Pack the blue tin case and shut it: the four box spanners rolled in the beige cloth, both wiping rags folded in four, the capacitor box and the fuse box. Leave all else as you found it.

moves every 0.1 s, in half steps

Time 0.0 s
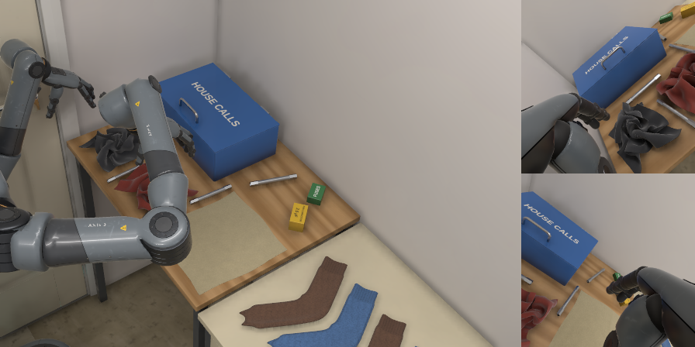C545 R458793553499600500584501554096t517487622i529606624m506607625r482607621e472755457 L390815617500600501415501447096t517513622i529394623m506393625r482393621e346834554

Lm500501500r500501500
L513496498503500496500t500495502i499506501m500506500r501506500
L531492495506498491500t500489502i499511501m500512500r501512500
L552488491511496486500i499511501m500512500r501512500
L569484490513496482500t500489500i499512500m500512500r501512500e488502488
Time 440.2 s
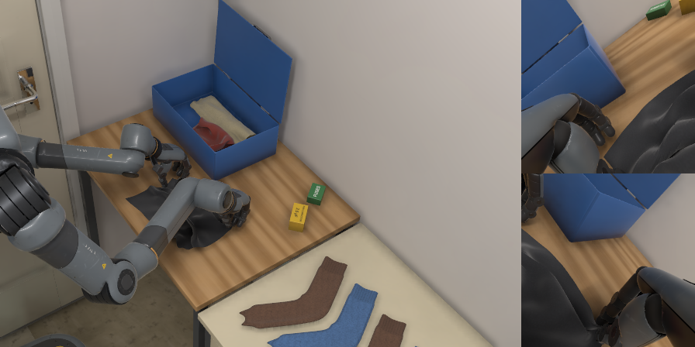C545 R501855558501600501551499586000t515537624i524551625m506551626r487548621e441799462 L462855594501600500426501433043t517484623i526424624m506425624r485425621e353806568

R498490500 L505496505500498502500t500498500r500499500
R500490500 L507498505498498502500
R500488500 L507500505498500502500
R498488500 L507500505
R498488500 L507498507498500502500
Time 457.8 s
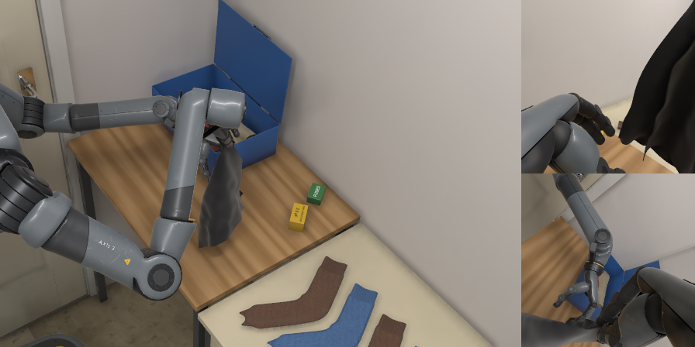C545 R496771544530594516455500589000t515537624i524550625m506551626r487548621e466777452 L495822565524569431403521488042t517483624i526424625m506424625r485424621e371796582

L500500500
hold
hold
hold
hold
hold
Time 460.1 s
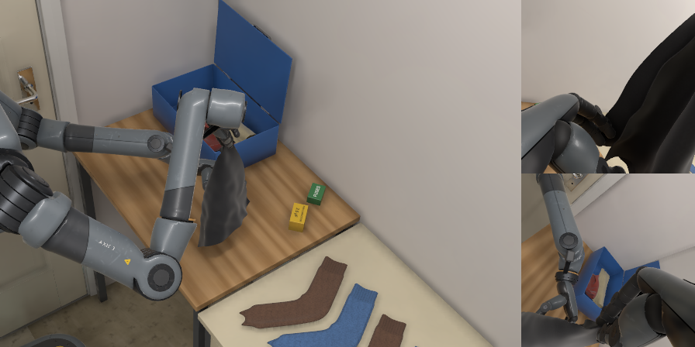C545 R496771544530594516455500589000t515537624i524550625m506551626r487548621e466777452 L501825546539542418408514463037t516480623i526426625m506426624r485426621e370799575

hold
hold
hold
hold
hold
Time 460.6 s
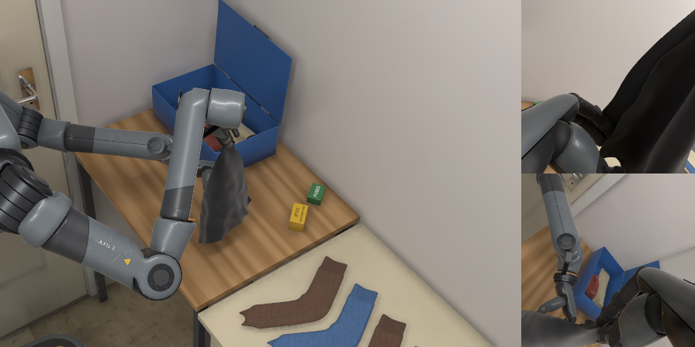C545 R496771544530594516455500589000t515537624i524550625m506551626r487548621e466777452 L501825546540542418408514462037t516480623i526426625m506426624r485426621e370799576

hold
hold
hold
hold
hold
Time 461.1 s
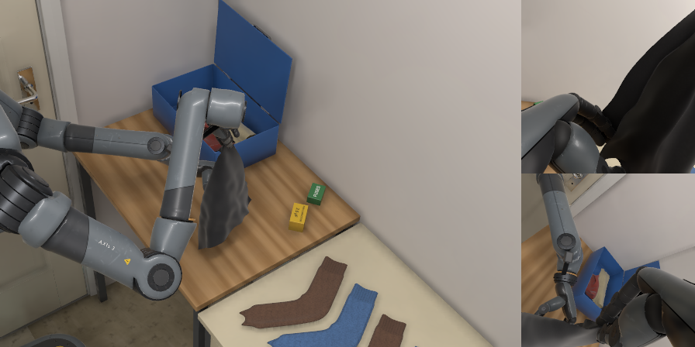C545 R496771544530594516455500589000t515537624i524550625m506551626r487548621e466777452 L501825546540542418408514462037t516480623i526426625m506426624r485426621e370799576

hold
hold
hold
hold
hold
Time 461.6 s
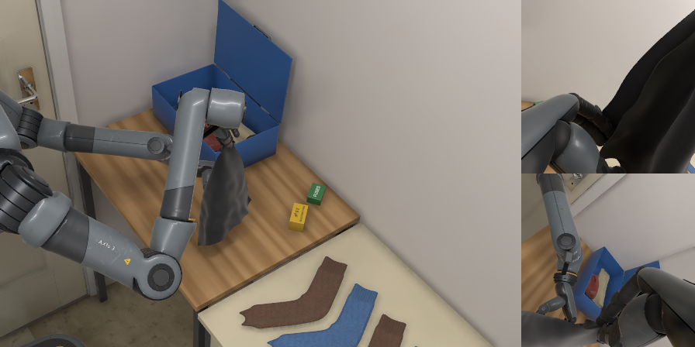C545 R496771544530594516455500589000t515537624i524550625m506551626r487548621e466777452 L501825546540542418408514462037t516480623i526426625m506426624r485426621e370799576

hold
hold
hold
hold
hold
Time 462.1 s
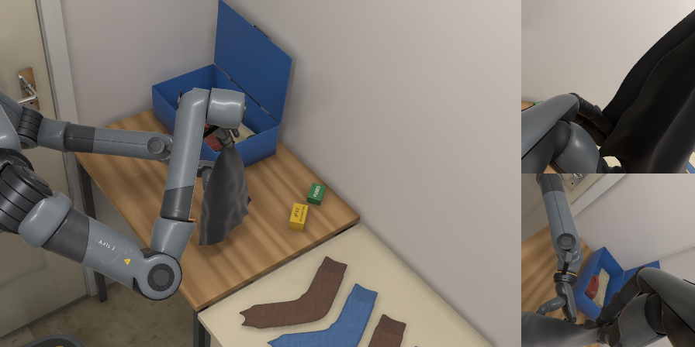C545 R496771544530594516455500589000t515537624i524550625m506551626r487548621e466777452 L501825546540542418408514462037t516480623i526426625m506426624r485426621e370799576

hold
hold
hold
hold
hold
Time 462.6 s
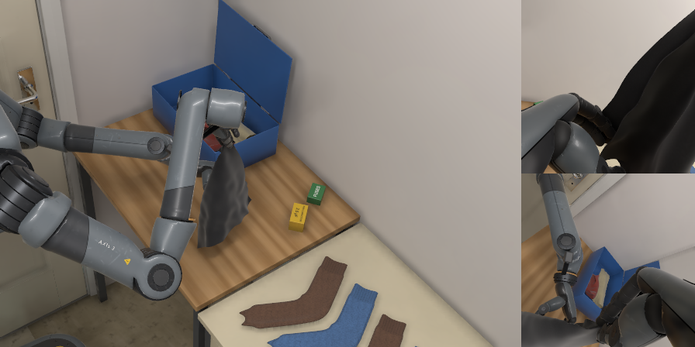C545 R496771544530594516455500589000t515537624i524550625m506551626r487548621e466777452 L501825546540542418408514462037t516480623i526426625m506426624r485426621e370799576

hold
L503488496t500499500i500501500m500502500r500502500
L505478495t500496500i500505500m500505500r500505500
L505484497r500505500
L500494498t500496500i500505500m500505500r500505500
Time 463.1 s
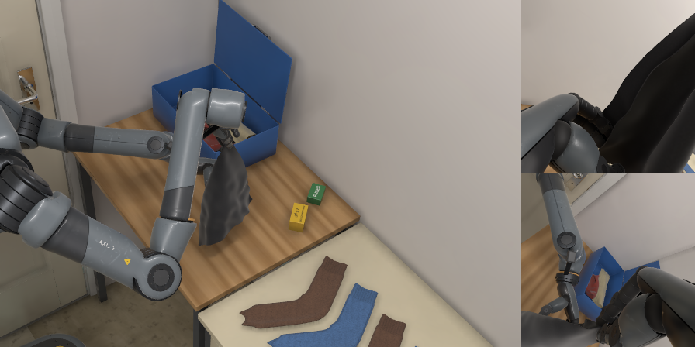C545 R496771544530594516455500589000t515537624i524550625m506551626r487548621e466777452 L502822545540542418408514462029t517476623i526431625m506431624r485431621e370799575

Lt500497500i500505500m500505500r500505500
Lt500497500i500505500m500505500r500505500
L500500500t500497500i500505500m500505500r500505500
Lt500497500i500505500m500505500r500506500
Lt500497500i500505500m500505500r500506500
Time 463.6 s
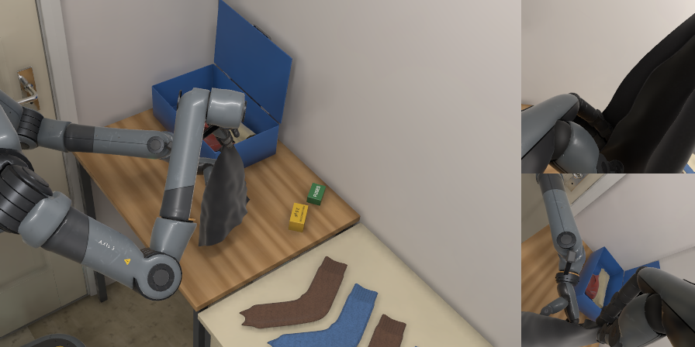C545 R496771544530594516455500589000t515537624i524550625m506551626r487548621e466777452 L502822545540542418408514462018t517472623i525438625m506438625r486439621e370799575

Lt500496500i500505500m500505500r501506500
Lt500496500i500505500m500505500r501506500
Lt500496500i500505500m500505500r501506500
Lt500496500i500505500m500505500r501506500
Lt500496500i499505500m500505500r501506500
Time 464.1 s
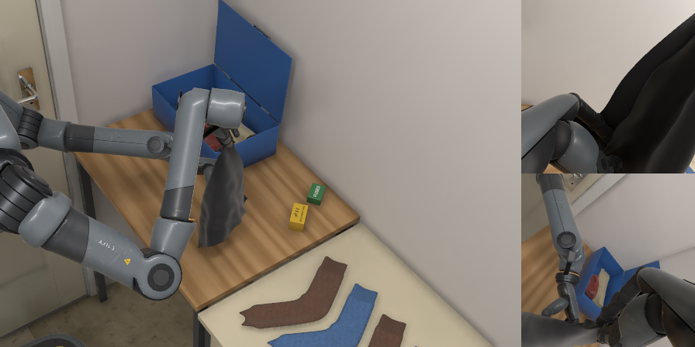C545 R496771544530594516455500589000t515537624i524550625m506551626r487548621e466777452 L502822545540542418408514462006t517467623i524444625m506445625r487447621e370799575

Lt500496500i499506500m500505500r500506499
Lt500496500i499506499m500505499
Lt500496501i500505499m500505500
Lt500495500i500504499
Lt500494500
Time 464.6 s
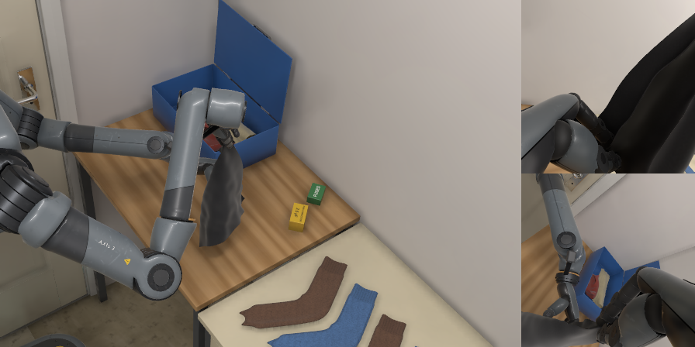C545 R496771544530594516455500589000t515537624i524550625m506551626r487548621e466777452 L502822545540542418408514462000t516464625i524449625m506451626r487453621e370799575

Lt500493499
Lt501487496i499507498m500505498
Lt503476491i499513495m500508496
Lt504467485i498519491m500511494
hold
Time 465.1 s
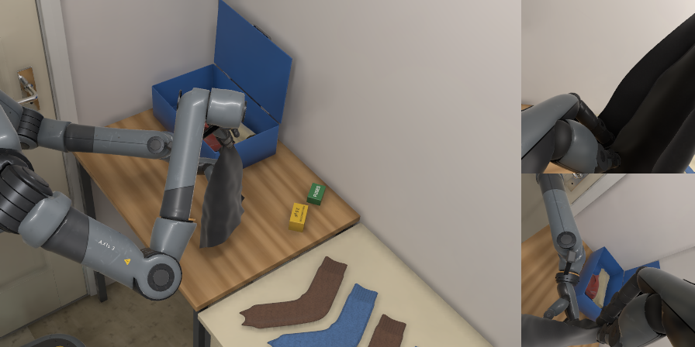C545 R496771544530594516455500589000t515537624i524550625m506551626r487548621e466777452 L502822545540542418408514462000t516462625i524450625m506451626r487453621e370799575

hold
hold
hold
hold
hold
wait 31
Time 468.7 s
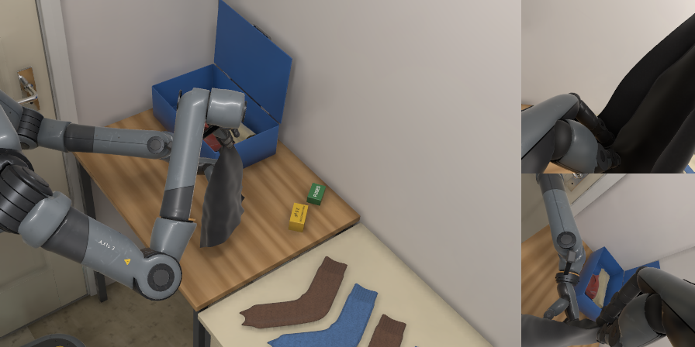C545 R496771544530594516455500589000t515537624i524550625m506551626r487548621e466777452 L502822545540542418408514462000t516462624i524450625m506451626r487453621e370799575

R503496496500504500500 L497494506504500501500
R507492493502510502500 L494488513510498502500
R509488494504512503500 L491486519511498504500
R509488494506514503500 L491482519513498504500
R510490492505516505500 L490480521513498504500
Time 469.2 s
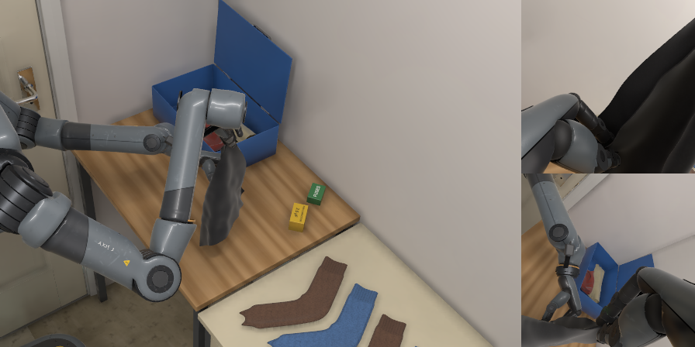C545 R498769542530594515463496593000t515537624i524550625m506551626r487548621e465778451 L500819549540550423408515462000t516462624i524450625m506452625r487453621e368800576

R512490490505518505500 L490478523515498505500
R512490490506518503500 L490476525517496505500
R512490492505520505500 L490474525517496505500
R514492492505520505500 L488474524517498505500
R514494492505520505500 L487472526519498505500
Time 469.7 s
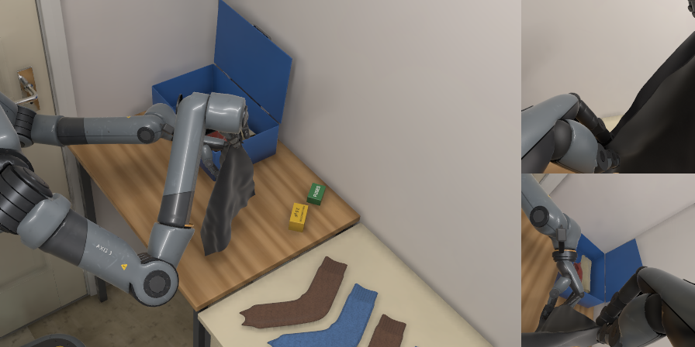C545 R501767540528595515478491597000t515537624i524550625m506551626r487548621e464779450 L498814555539561432409516462000t516462624i524450625m506452625r487453621e366800578

R514496492505522505500 L487470526519496505500
R514498492507524505500 L490470525519496505500
R514500492507524505500 L490470525521498506500
R514504492507524505500 L488470524521498506500
R513506494507524507500 L488472524521496506500
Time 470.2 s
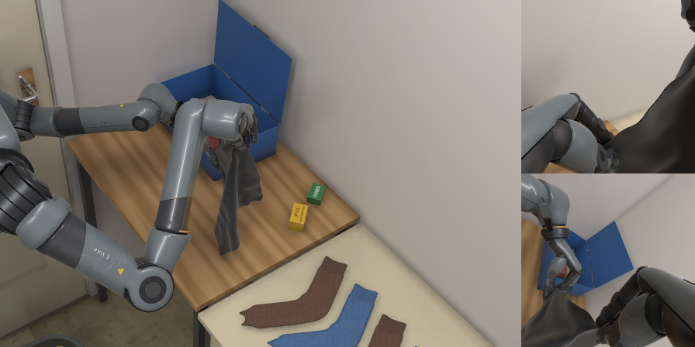C545 R505767538526595515503484599000t515537624i524550625m506551626r487548621e462781448 L494806564538577448409519463000t516462624i524450625m506452625r487453621e366798582

R513510494507524507500 L490472525523496506500
R513512496505524505500 L490474523523496506500
R513516496505524505500 L490476521521496506500
R513518496507524505500e481520503 L490476521521496506500
R513520498507524505500 L490478521521498508500
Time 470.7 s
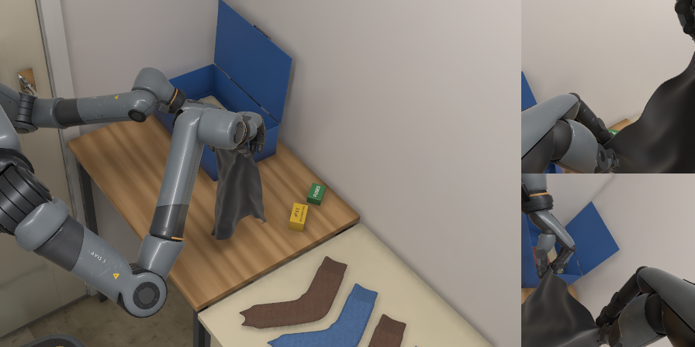C545 R509770536523596515527479594000t515537624i524550625m506551626r487548621e458786448 L491799571535588467410522463000t516462624i524450625m506452625r487453621e367795586

R510522500507524505500 L491478519521498508500
R510526500507524505500 L493480517521496506500
R510526500505522505500 L493482515519496505500
R510528500505520505500 L494482513519496505500
R508528503505520505500 L494484513519498505500
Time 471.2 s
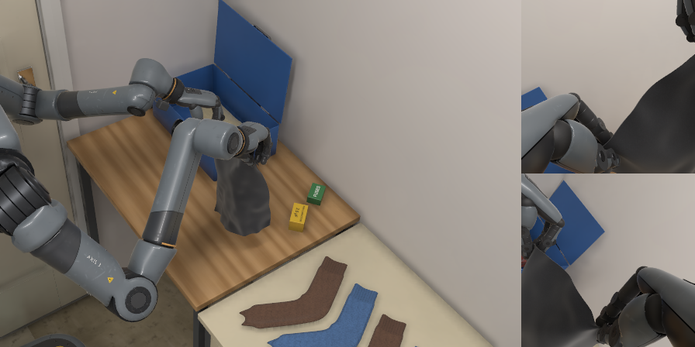C545 R512777536521596516547475585000t515537624i524550625m506551626r487548621e453790448 L489794576531594486410524464000t516462624i524450625m506452625r487453621e370792590

R506528503505520505500 L494486513517498507500
R506526503505520505500 L496486511517496505500
R505526505505518505500 L496488509515496505500
R506526503506516503500 L497488506513498504500
R503524505504514503500 L497488506513498504500
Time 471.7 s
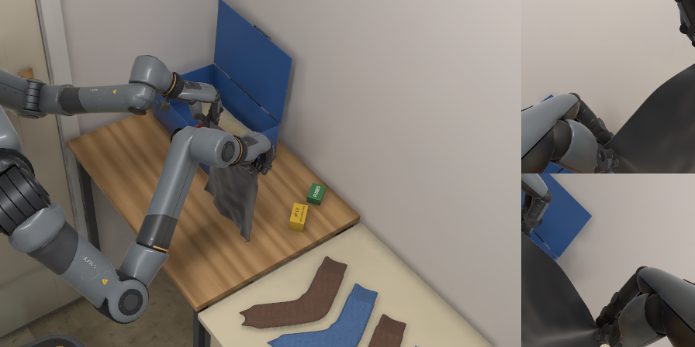C545 R513784537519597517562474574000t515537624i524550625m506551626r487548621e448794450 L487791580527596500410525465000t516461624i524450625m506452625r487453621e373789592

R503520505504514503500 L499490506513498504500
R503518505504512503500 L499492506511498504500
R502512502
R500504500500502500500
hold
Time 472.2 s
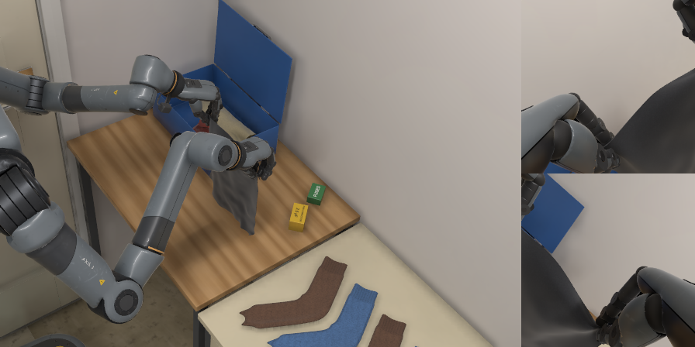C545 R514789538519597518569474567000t515537624i524550625m506551626r487548621e446796451 L487789581524597509409526466000t516461624i524450625m506452625r487453621e374787593

hold
hold
R500498500
hold
hold
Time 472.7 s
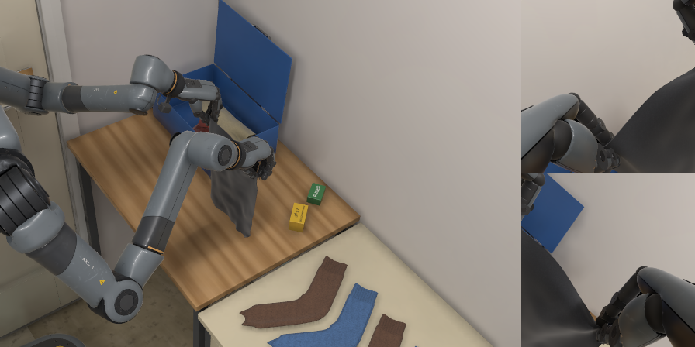C545 R514789538519597518569474567000t515537624i524550625m506551626r487548621e446796451 L487789581524597509409526466000t516461624i524450625m506452625r487453621e374787593

hold
hold
hold
hold
hold
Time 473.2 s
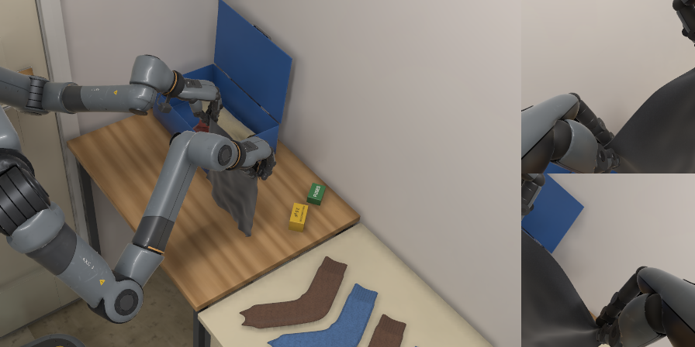C545 R514789538519597518569474567000t515537624i524550625m506551626r487548621e446796451 L487789581524597509409526466000t516461624i524450625m506452625r487453621e374787593

hold
hold
hold
hold
hold
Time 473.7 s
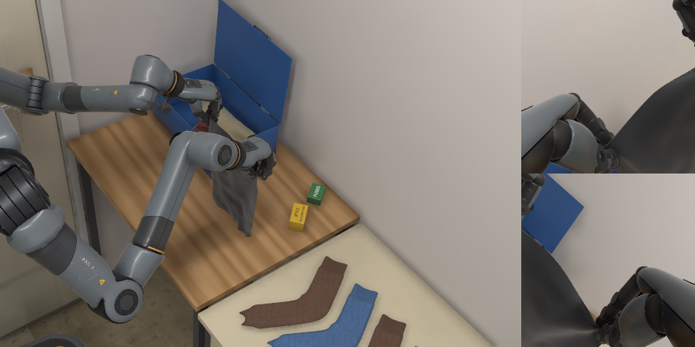C545 R514789538519597518569474567000t515537624i524550625m506551626r487548621e446796451 L487789581524597509409526466000t516461624i524450625m506452625r487453621e374787593

hold
hold
hold
hold
hold
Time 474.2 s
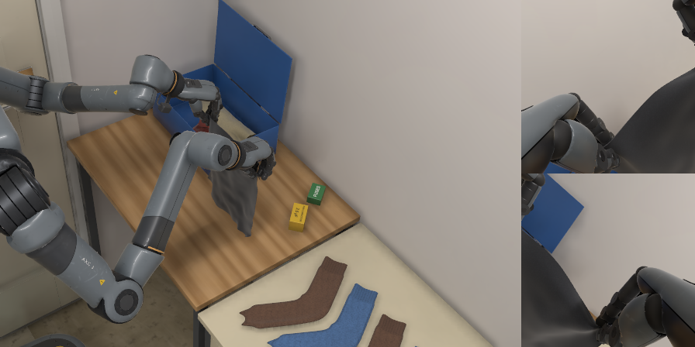C545 R514789538519597518569474567000t515537624i524550625m506551626r487548621e446796451 L487789581524597509409526466000t516461624i524450625m506452625r487453621e374787593

hold
hold
hold
hold
hold
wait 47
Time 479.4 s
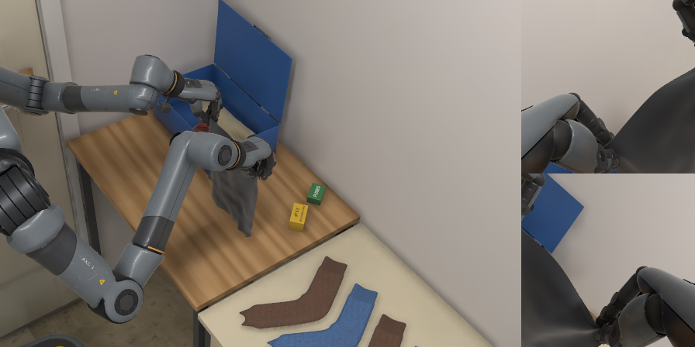C545 R514789538519597518569474567000t515537624i524550625m506551626r487548621e446796451 L487789581524597509409526466000t516461624i524450625m506452625r487453621e374787593

Le500508490
Le503520472
Le505526462
hold
hold
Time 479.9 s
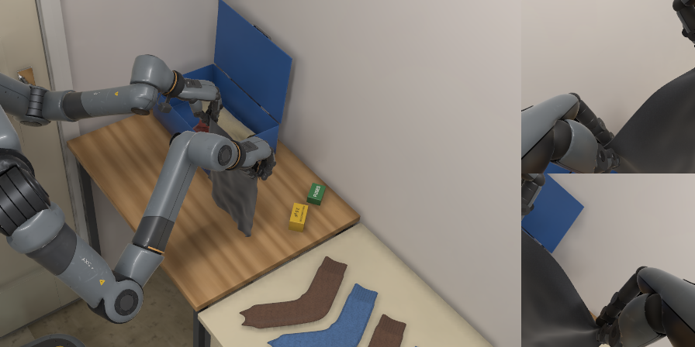C545 R514789538519597518569474567000t515537624i524550625m506551626r487548621e446796451 L487789581524597509409526466000t516461624i524450625m506452625r487453621e375791587

hold
hold
hold
R506508499 L506510501
R514520499 L511520504
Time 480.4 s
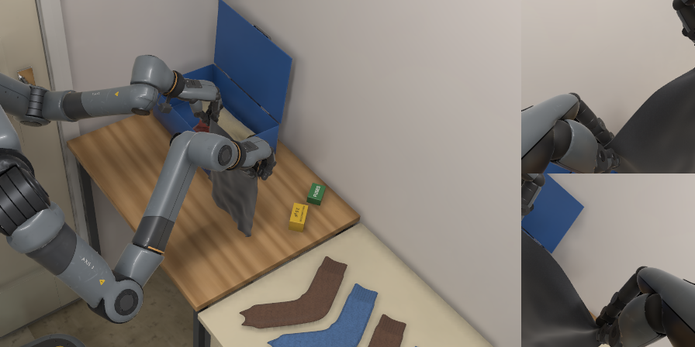C545 R514789538519597518569474567000t515537624i524550625m506551626r487548621e446796451 L488789581524597509409526466000t516461624i524450625m506452625r487453621e375791587

R519532497500500502500 L513532504500500502500
R515540497497500504500 L509542504499500504500
R499540492495500505500 L495540495497500506500
R482536487495500505500 L480534488497500506500
R469526480495500503500 L467524482499500506500
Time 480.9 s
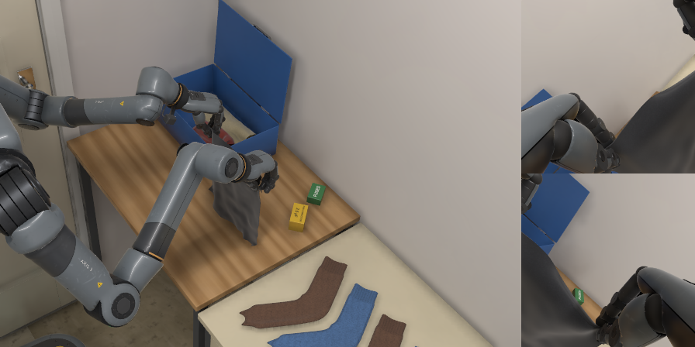C545 R516799537515598515570478568000t515537624i524550625m506551626r487548621e443798449 L488799580520598507408522466000t516461624i524450625m506452625r487453621e373793586

R462516475495500503500 L461516477499500506500
R462514473495500503500 L461514477497500506500
R464520475495500503500 L463520477
R467526478495500503500 L465524480499500504500
R469528478497500504500 L467528480499500504500
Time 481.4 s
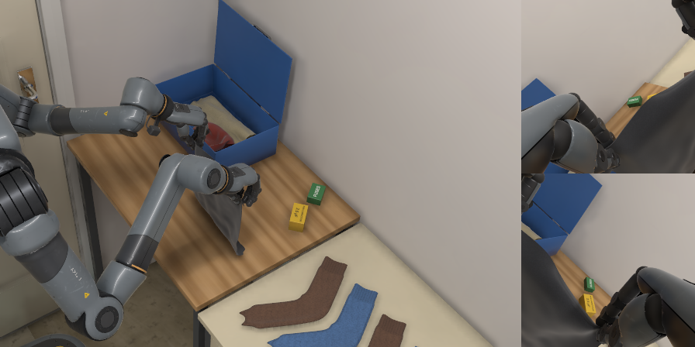C545 R505805530513599512570483569000t515537624i524550625m506551626r487548621e436801443 L478805574516599506408517466000t516461624i524450625m506452625r487453621e366797583

R467530478497500504500 L469530480499500504500
R467530478 L469530480499500504500
R469530478498500502500 L469530482
R469532480497500504500 L469532482499500504500
R471532481497500504500 L469532480
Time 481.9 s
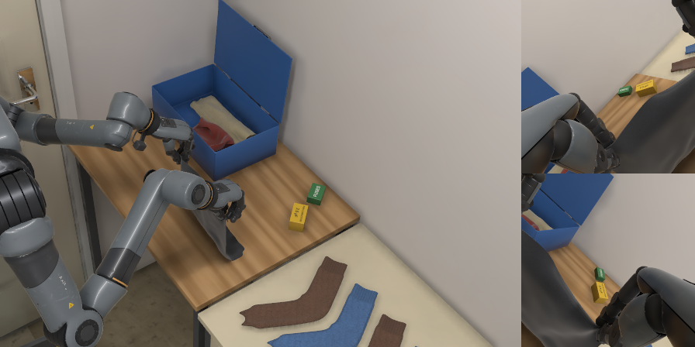C545 R497813525510599510571486569000t515537624i524550625m506551626r487548621e427803436 L469813568513599505407514465000t516461624i524450625m506452625r487453621e358801580

R471532481497500504500 L469532480497500504500
R469532480495500503500 L471532481497502506500
R469532478495500503500 L471532483
R469534478497500504500 L471532483499500504500
R471534481497500504500 L469532482497500506500
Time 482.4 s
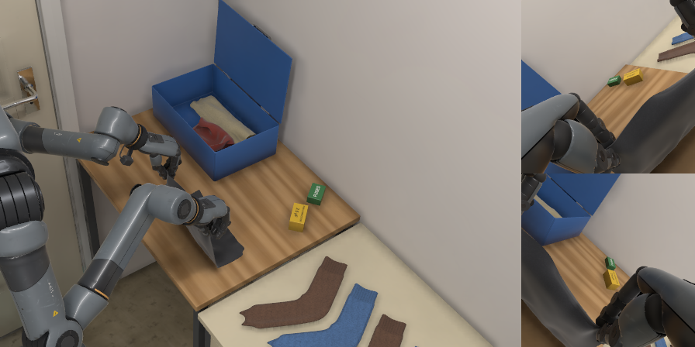C545 R488822519507600507571490569000t515537624i524550625m506551626r487548621e417803430 L461822563510599504407510466000t516461624i524450625m506452625r487453621e350803578

R473534483495500503500 L471532483497500508500
R476534484493500505500 L476534486497500508500
R486532489492500509500 L485534491496500509500
R495526495490500508500 L494528497496500511500
R500514500493500505500 L500514500
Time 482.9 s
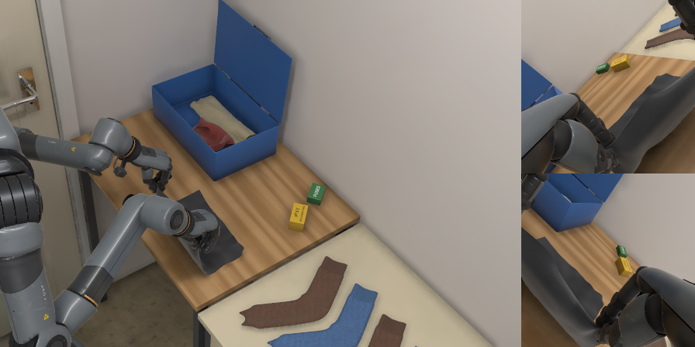C545 R483830516502600502572497570000t515537624i524550625m506551626r487548621e414803428 L455830560503600501406503465000t516461624i524449625m506452625r487453621e346804576

R502506500 L502504500499500504500
hold
hold
L500498502
hold
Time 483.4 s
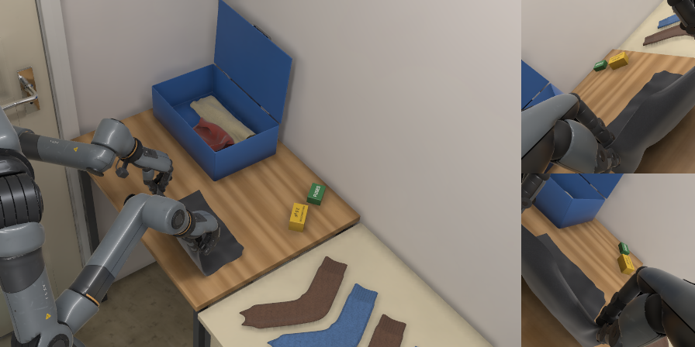C545 R483831516501600500572500570000t515537624i524550625m506551626r487548621e414803429 L455831559500600500406500465000t516461624i524449625m506452625r487453621e347804575

R506502503500500502500 L503502505500500502500
R511508508497500506500 L510508510497500506500e514494511
R520516512493500507500 L520516516496500509500
R527524517490500508500 L527524521496500511500
R531528520490500510500 L529528521496502513500
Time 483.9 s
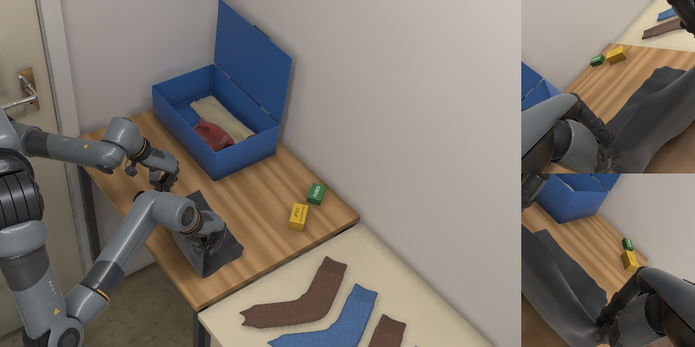C545 R486835518495600496572506570000t515537624i524550625m506551626r487548621e420803433 L459835562494600498406493465000t516461624i524449625m506452625r487453621e352803577

R531530518490500508500 L529530519496504511500
R529530517493500507500 L529530519496504509500
R527530517493500507500 L527530519497504508500
R529528517495500505500 L527528519497504506500
R531526518498500502500 L531526520497504504500
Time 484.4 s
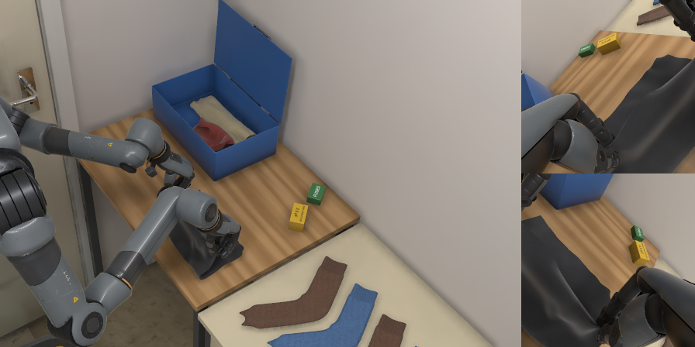C545 R493842523488599489571516569000t515537624i524550625m506550626r487548621e429803442 L465842566485599495406484469000t516461624i524449625m506452625r487453621e362801578

R533526518498500500500 L533526522498506502500
R533524518 L533524522500506500500
R533522518 L531522522500506498500
R533522518 L531520522500506498500
R533520520502500498500 L532520524500506498500
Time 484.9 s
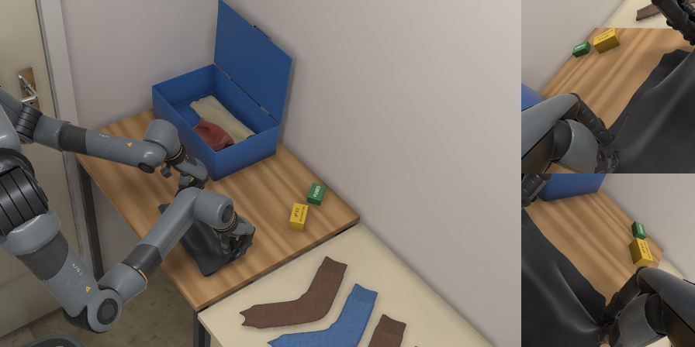C545 R502849528487598488571517569000t515537624i524550625m506550626r487548621e435802449 L474849572483598495405483474000t516461624i524449625m506452625r487453621e369798579

R535520520503500496500 L532520524501506496500
R532518516503500496500 L529520519501506494500
R524514512503500496500 L522516516501506496500
R515510507503500496500 L514508513501504496500
R508504503
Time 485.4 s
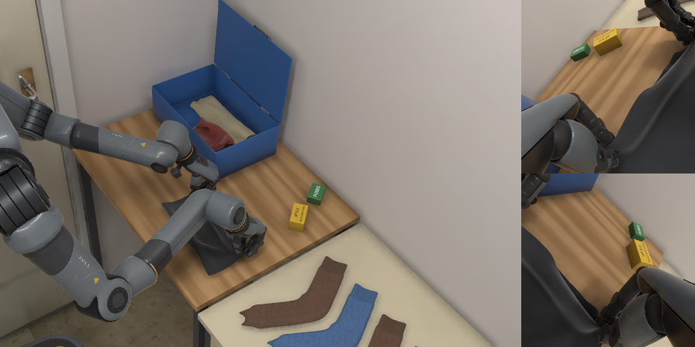C545 R509854533490599490571514569000t515537624i524550625m506550626r487548621e439800454 L482854577486599497403486479000t516461624i524449625m506452625r487453621e375795579

hold
hold
L500500502
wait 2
R500504500502500498500 L497504506500500498500
R497508504505500495500 L497510508501500494500
